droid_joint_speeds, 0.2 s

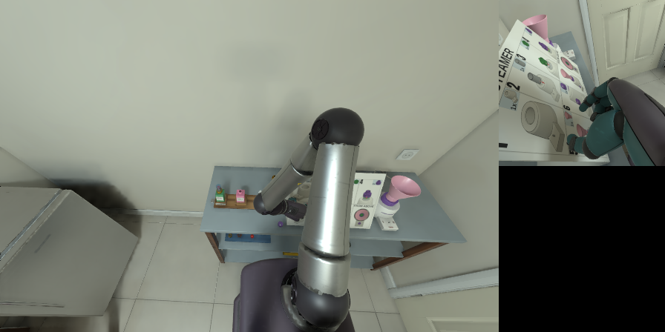R joints 7 46 29 130 93 -75 56, 405 -74 187, 64 -36 -68, -54 -84 -6, 25, tips 15 19 124, 15 75 126, 6 43 74, -10 40 66, -22 39 60. Torso joints 791. Base. Head 0 49. Camera 20 154 874, 66 0 -75, 0 -100 0

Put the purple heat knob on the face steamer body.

[-0.31, 0.71, 0.07, -0.47, 0.36, -0.17, 0.26, 0.74, 0.000, 0.000, 0.000, 0.000, 0.000, 0.000, 0.000, 0.000, 0.000, 0.000, 0.000, 0.000, 0.000, 0.000, 0.000, 0.000, 0.000, 0.000, 0.00, 0.00, 0.00]
